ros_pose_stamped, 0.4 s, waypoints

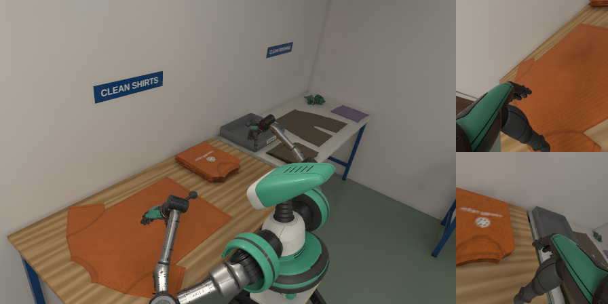R 590 -560 1046, 1 1 -100, 82 -57 0, 96, tips 15 -12 123, 21 106 124, 4 106 125, -13 107 122, -28 104 102. L 457 257 1019, 0 0 -100, -100 0 0, 96, tips 15 12 123, 21 -106 124, 4 -106 125, -13 -107 122, -28 -104 102. Base. Camera -266 893 1964, 49 -70 -51, -77 -63 11
right_pose: {position: {x: 0.5904, y: -0.5605, z: 1.0456}, orientation: {x: -0.886, y: -0.463, z: -0.006, w: 0.004}}
right_gripper: {position: 0.0960}
right_thumb: {thumb_x: 0.0149, thumb_y: -0.0120, thumb_z: 0.1231}
right_index: {index_x: 0.0211, index_y: 0.1056, index_z: 0.1242}
right_middle: {middle_x: 0.0039, middle_y: 0.1063, middle_z: 0.1253}
right_ring: {ring_x: -0.0125, ring_y: 0.1067, ring_z: 0.1216}
right_little: {little_x: -0.0282, little_y: 0.1044, little_z: 0.1022}
left_pose: {position: {x: 0.4575, y: 0.2567, z: 1.0192}, orientation: {x: -0.707, y: 0.707, z: 0.001, w: 0.000}}
left_gripper: {position: 0.0960}
left_thumb: {thumb_x: 0.0150, thumb_y: 0.0120, thumb_z: 0.1231}
left_index: {index_x: 0.0211, index_y: -0.1057, index_z: 0.1242}
left_middle: {middle_x: 0.0040, middle_y: -0.1062, middle_z: 0.1253}
left_ring: {ring_x: -0.0126, ring_y: -0.1069, ring_z: 0.1215}
left_little: {little_x: -0.0282, little_y: -0.1044, little_z: 0.1022}
base: {forward: 0.0000, left: 0.0000, turn_left: 0.000}

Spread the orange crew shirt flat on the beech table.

right_pose: {position: {x: 0.5898, y: -0.5597, z: 1.0466}, orientation: {x: -0.886, y: -0.463, z: -0.007, w: 0.003}}
left_pose: {position: {x: 0.4568, y: 0.2574, z: 1.0194}, orientation: {x: -0.707, y: 0.707, z: 0.000, w: 0.000}}
base: {forward: -0.0052, left: -0.0778, turn_left: 0.000}
